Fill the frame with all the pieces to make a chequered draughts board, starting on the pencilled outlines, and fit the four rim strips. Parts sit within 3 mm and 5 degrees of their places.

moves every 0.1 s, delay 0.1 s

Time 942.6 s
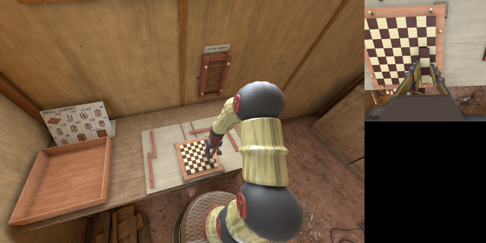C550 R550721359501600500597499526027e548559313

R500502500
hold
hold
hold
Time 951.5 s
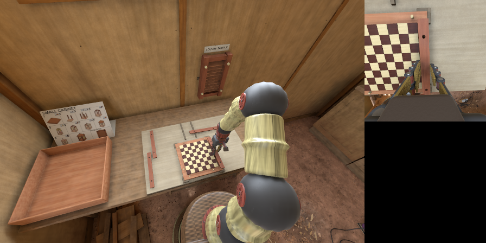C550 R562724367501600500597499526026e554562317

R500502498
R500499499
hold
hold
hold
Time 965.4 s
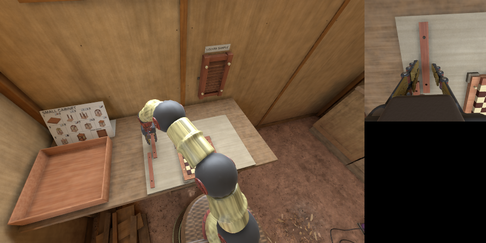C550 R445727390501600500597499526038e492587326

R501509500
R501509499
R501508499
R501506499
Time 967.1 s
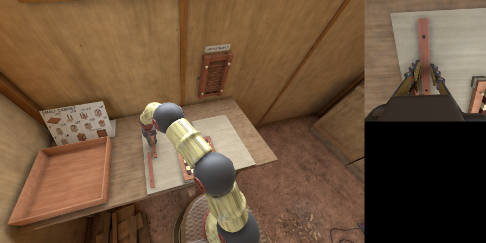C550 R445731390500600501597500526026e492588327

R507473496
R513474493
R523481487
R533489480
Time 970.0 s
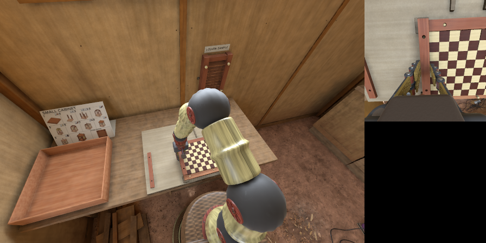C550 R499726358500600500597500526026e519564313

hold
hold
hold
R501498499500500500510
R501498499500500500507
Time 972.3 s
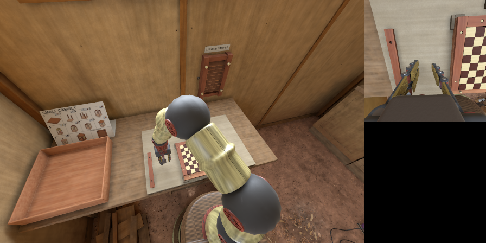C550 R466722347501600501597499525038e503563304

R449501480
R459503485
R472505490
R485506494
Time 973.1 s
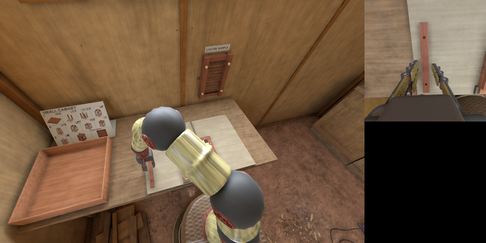C550 R447725340500600500597500525038e491568301

hold
R501501499
R501505499
R501508499
R501510499
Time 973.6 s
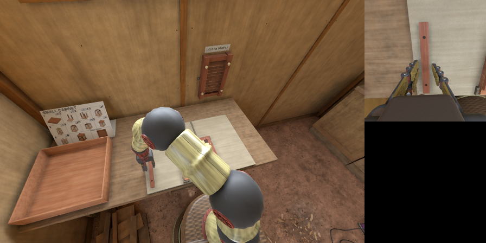C550 R447727340500600500597500525038e490570302

R501510499500501501500
R501509499
R501505500
R502503499500500500479
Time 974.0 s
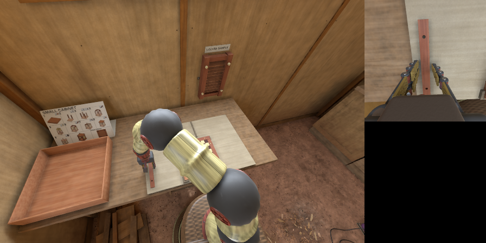C550 R447732340500600500597500524038e489573304

hold
hold
hold
hold
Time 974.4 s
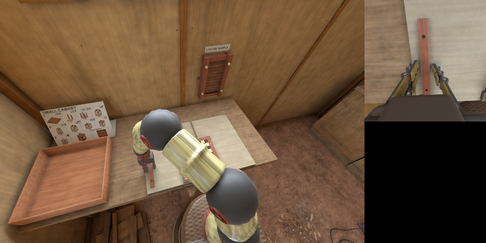C550 R447733340500600500597500524038e489573304

hold
hold
hold
hold
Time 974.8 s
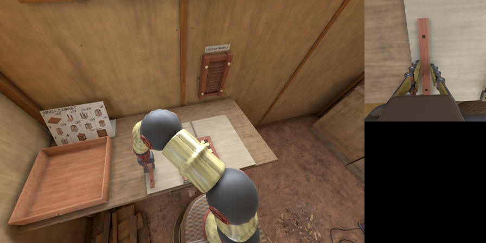C550 R447733340500600500597500524027e489573304

hold
hold
R501496499
R501493499
R501485499
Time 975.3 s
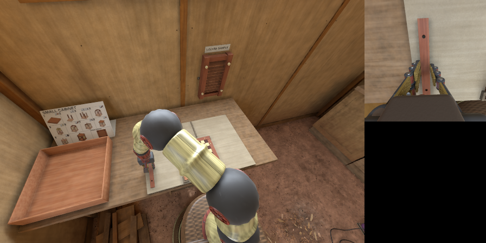C550 R447732340500600500597500524026e489573303

R502477499
R508473499500503500500
R517475498500508500500
R531482497500515500500
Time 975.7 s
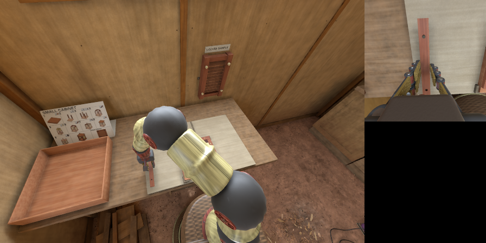C550 R450723339499600500598501519026e495566300

R544489496500522500500
R556495494500527499500
R563497493500531499500
R566499492500533499500
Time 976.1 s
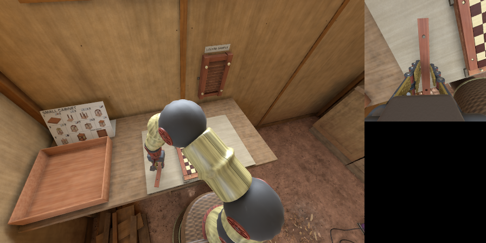C550 R471720337499600500598501483026e506559299

R567499492500533499500
R567499493500533499500
R567499493500533499500
R567499493500534499500
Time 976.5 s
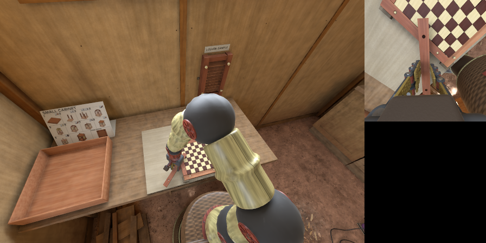C550 R498720335499600500580501439026e520555298

R567499493500534499500
R565500492500532499500
R561501493500530499500
R551503494500525498500
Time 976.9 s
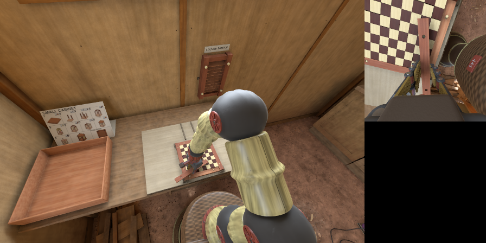C550 R523721332498600501544501410026e534553298

R539506496500519498500
R523508497500511498500
R512508499500506499500
R504505500
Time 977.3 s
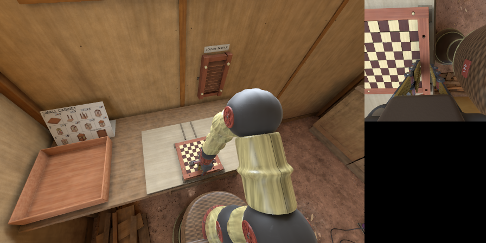C550 R534724331500600500526500403026e539555301

R502502500
hold
hold
hold
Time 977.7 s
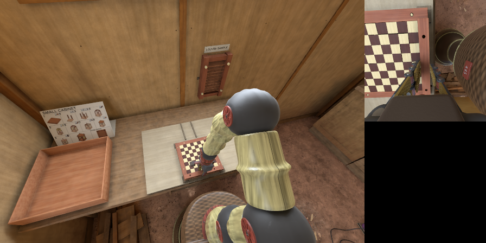C550 R535725331500600501525500403026e539555302

R500499499
R500501499
R500502499
R501502499
R501502499
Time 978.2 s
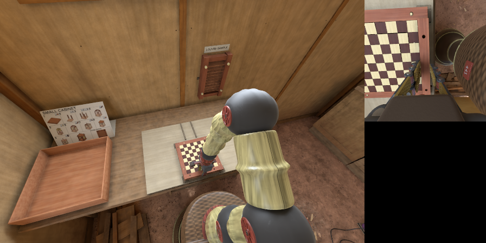C550 R535726331500600501525500403026e539556302

R501502499
R501501500
R501501499
R501501499
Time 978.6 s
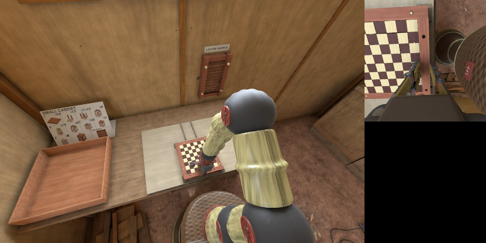C550 R535727331500600501526501403026e539557303

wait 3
R501499499500500500510
R501499499500500500507
hold
R501498499
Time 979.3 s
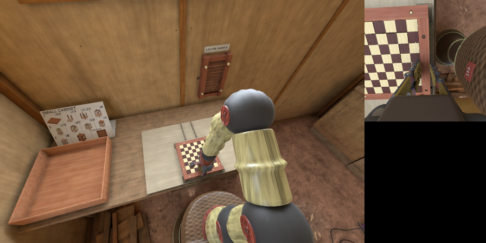C550 R535727331500600501526501403026e539557304

hold
hold
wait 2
R501498500
R501496499
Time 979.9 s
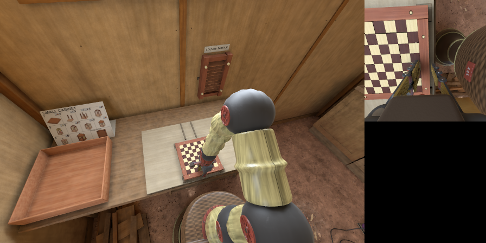C550 R535727331500600501526500403033e539557304

R501490499
R501482499
R500476501
R498473504
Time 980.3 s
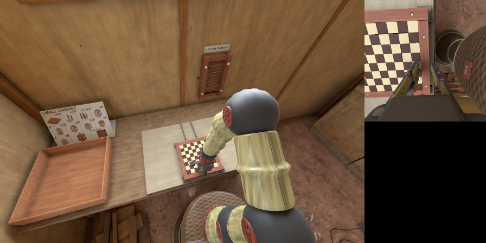C550 R535722331500600501526501403033e539553298

R495472509499500500508
R492471513
R490471518500500501523
R489471519
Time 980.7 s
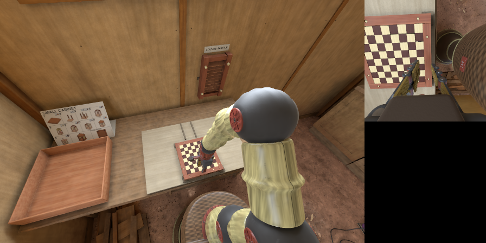C550 R532711336500600500526500403033e539546291

R489471519500500500539
R489471519
R489472519500500500540
R489474519500500501536
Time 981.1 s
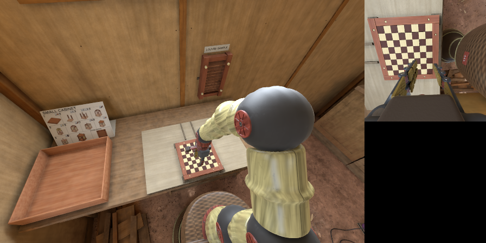C550 R527700344500600501526500403055e539542286

R490479518500500501535
R492487515
R494493511500500500500
R497497506
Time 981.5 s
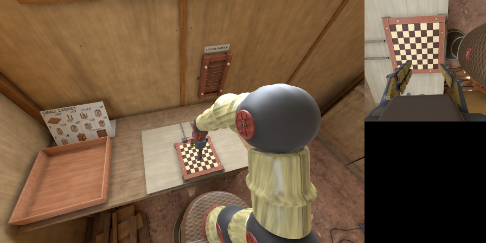C550 R523692351500600500526500403091e538541287

R499498503
hold
R501499499
hold
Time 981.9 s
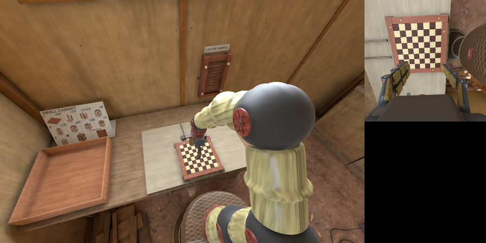C550 R522692352500600500526500403095e538542287

hold
hold
hold
hold
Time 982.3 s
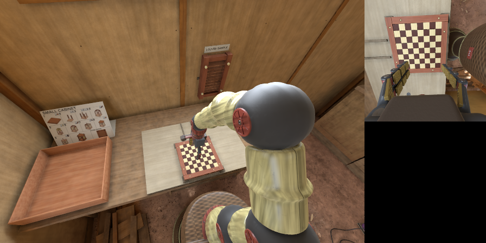C550 R522692352500600500526500403095e538542287

hold
hold
hold
hold
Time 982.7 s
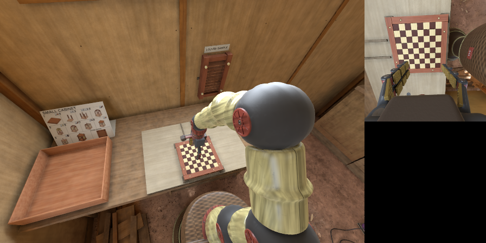C550 R522692352500600500526500403095e538542287

done
